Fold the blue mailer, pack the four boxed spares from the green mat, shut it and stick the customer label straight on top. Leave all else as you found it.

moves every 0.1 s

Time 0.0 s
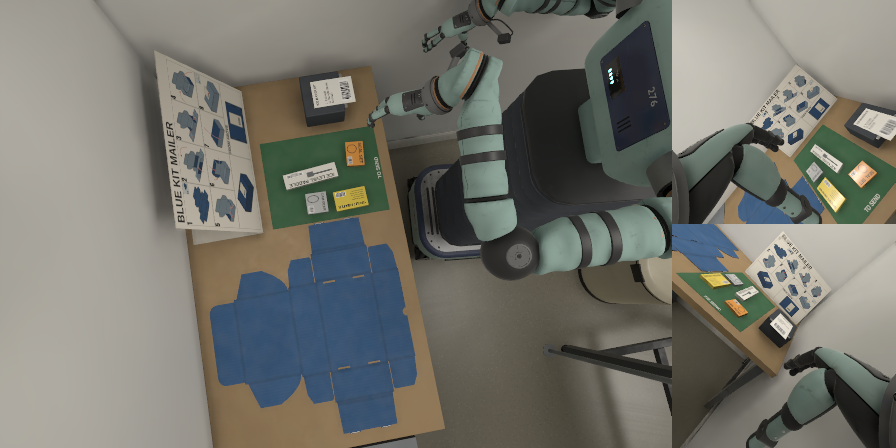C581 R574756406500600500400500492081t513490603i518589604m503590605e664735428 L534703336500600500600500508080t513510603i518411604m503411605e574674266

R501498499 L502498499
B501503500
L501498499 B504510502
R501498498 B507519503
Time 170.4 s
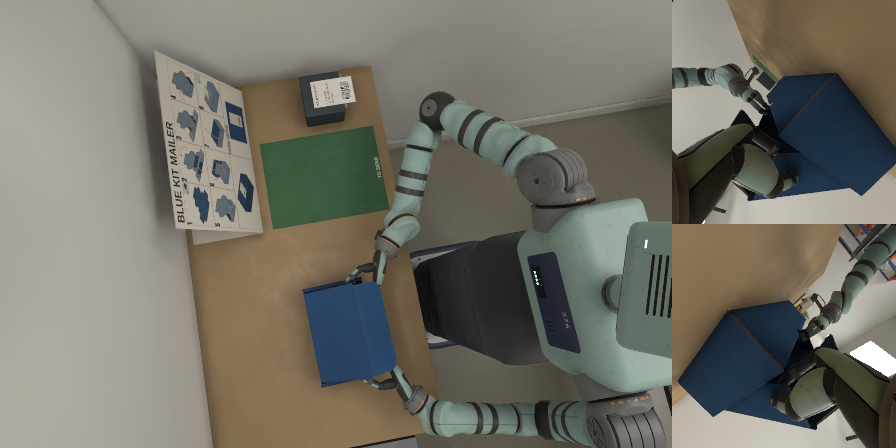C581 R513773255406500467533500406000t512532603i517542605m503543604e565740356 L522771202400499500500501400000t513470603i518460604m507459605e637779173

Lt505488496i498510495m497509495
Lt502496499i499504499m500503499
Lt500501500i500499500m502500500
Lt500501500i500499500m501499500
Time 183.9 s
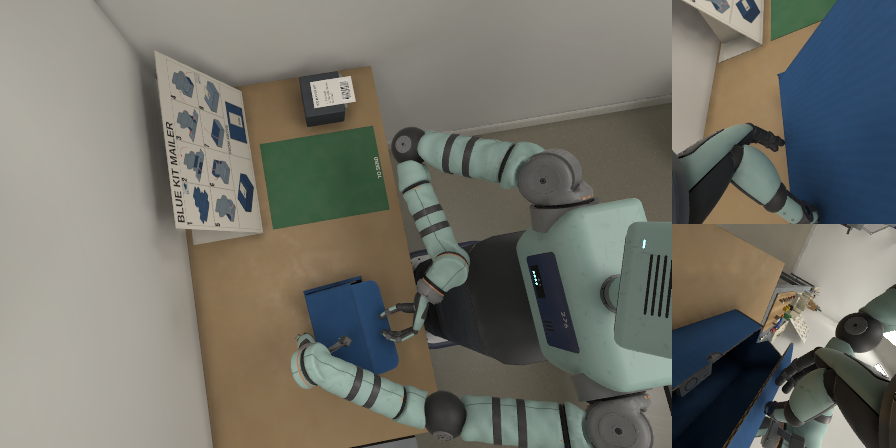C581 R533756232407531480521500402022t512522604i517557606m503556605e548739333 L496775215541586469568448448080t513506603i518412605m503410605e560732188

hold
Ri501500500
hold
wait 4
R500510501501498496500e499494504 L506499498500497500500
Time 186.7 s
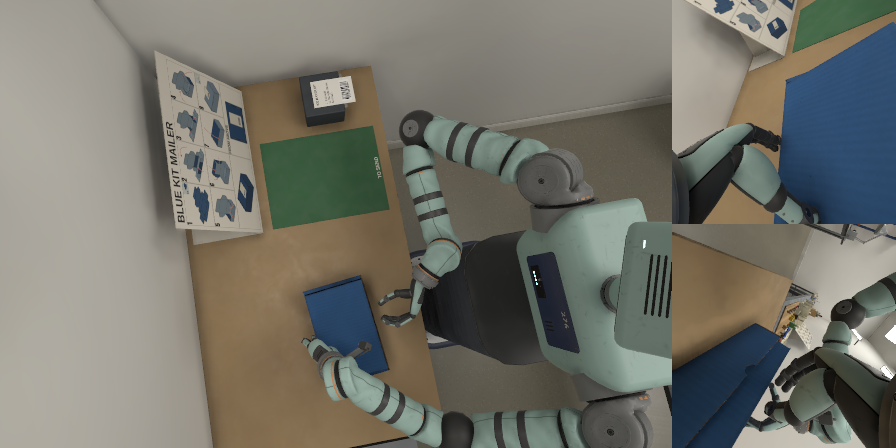C581 R534766240411538476525500403022t512522604i518556606m504557606e553738343 L500777215523596487583473452080t513508602i519411604m503410605e570746174

L503504499505499508500
L503505499505500508500t503498501
L503504500505500508500
L502503500504500506500
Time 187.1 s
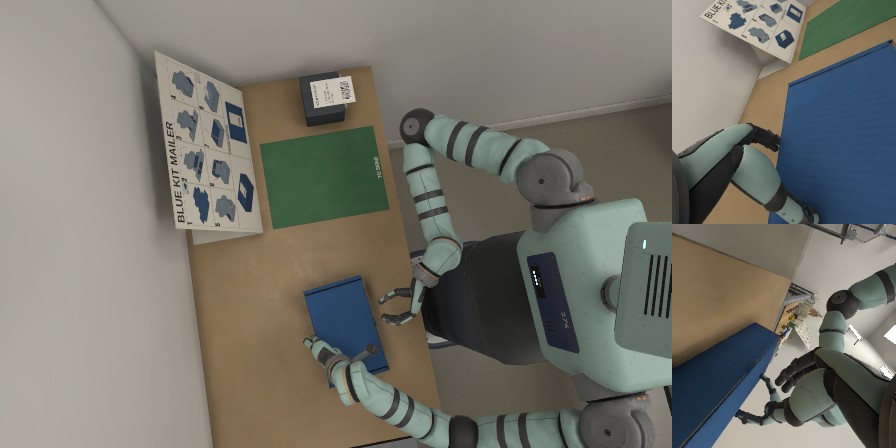C581 R534765240410538477525500403022t512522604i518556606m504557606e553738344 L500779215513599493586485450080t513508602i518410604m503410605e575751171

L502502499502500504500i500501500
hold
R501499500
Lt502498500
hold
hold
Lt501498500
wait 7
Lt500498500
hold
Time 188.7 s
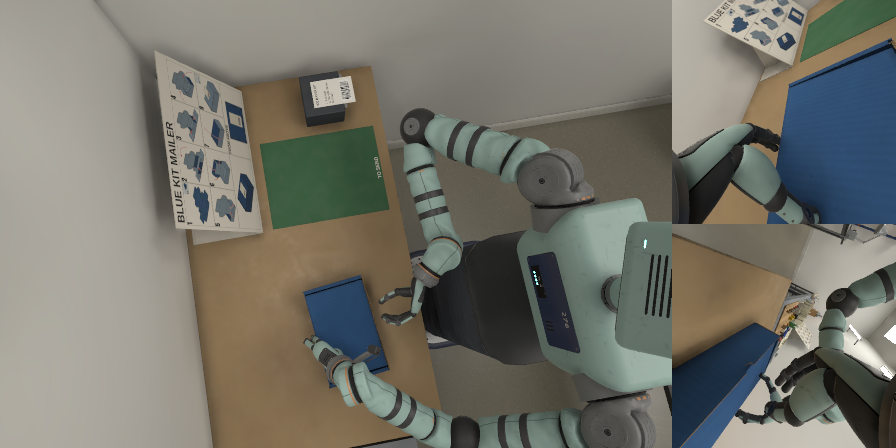C581 R535765241410538477525500403022t512522604i518556606m504557606e553738344 L501779215511599493586487450080t513509602i518411604m503410605e576752170

hold
Lt500498501
hold
hold
hold
hold
hold
hold
hold
Lt500498500
hold
hold
hold
hold
hold
hold
hold
hold
hold
hold
Lt499498500
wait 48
Lt499498500
hold
hold
hold
R496496520496502494500t500495500i500505500m500504500e508484522 L500493499t499486504i500510501m500506500
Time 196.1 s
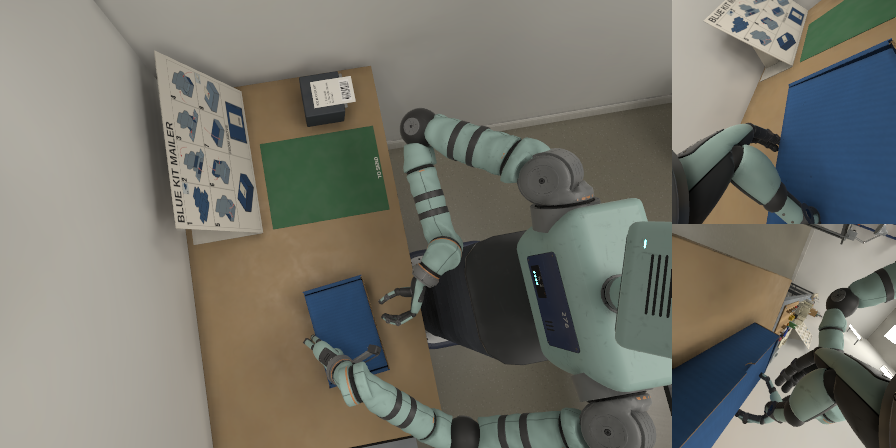C581 R535765241410538477525500403022t512522604i518556606m504557606e553738344 L501779215511599493586487450080t513508602i518411604m503410605e576752170

R492494540492503487500t500493500i500507500m500506500 L499484499t499482503i500515501m500511500
R491493547491503485500 L500481499501503502500t500484502i500515501m500513500
R491493548490503485500 L502484497502506503500t500490500i500499500m500512500
R491493547490503485500 L505488492503510504500t500492499m500512500
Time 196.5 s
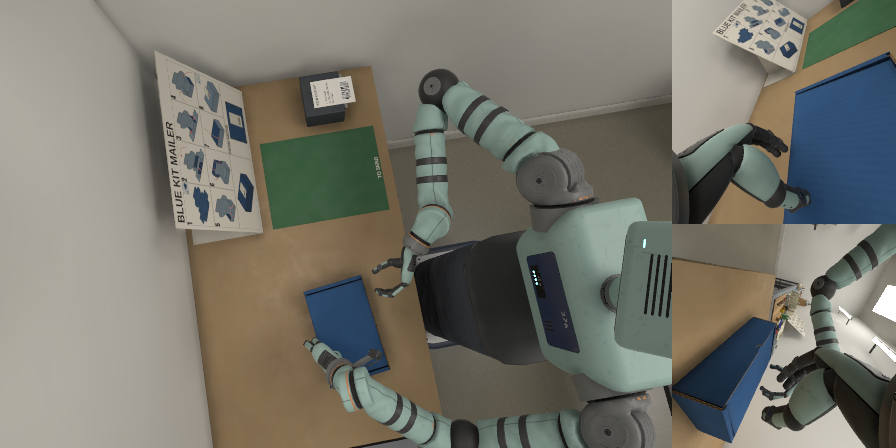C581 R530764260419553474519482403034t512516604i518563606m504563606e564723364 L500773215508599495584490446053t512490605i518425605m504424605e575750169

R491494545491504485500 L507492488503513505500t500498500m500512500
R492495543491506486500 L507494488503515505500t500497500m500505500
R493497542491508487500 L507494487504516505500m500505500
R495498541491510489500 L507495488504516505500t501490499i500509501
